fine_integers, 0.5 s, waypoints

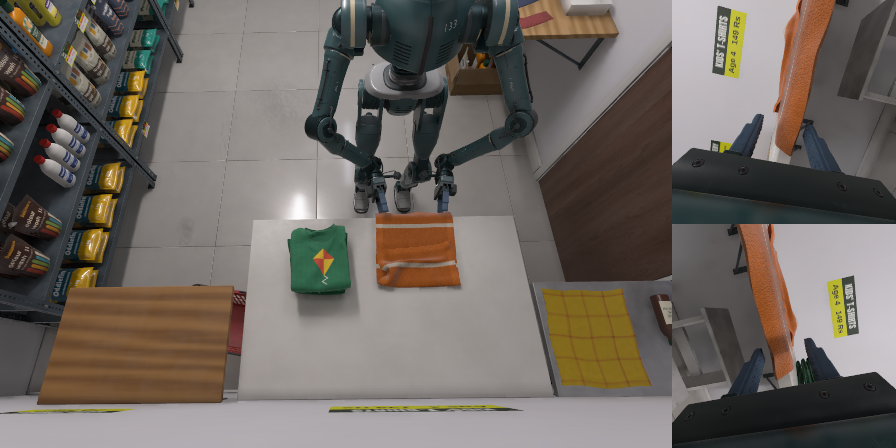R 481 -100 -1, 98 18 0, 0 1 100, 56. L 482 112 0, 99 -16 0, 0 1 -100, 56. Base. Camera 1036 -258 1182, -40 -1 -92, 1 100 -2
48135,-9993,-98,11116,13430,13327,5587,48155,11162,41,-11220,13318,-13259,5592,0,0,0

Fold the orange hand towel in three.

47887,-10007,116,11130,13384,13379,4260,47953,11166,393,-11175,13381,-13322,4175,24,1,0
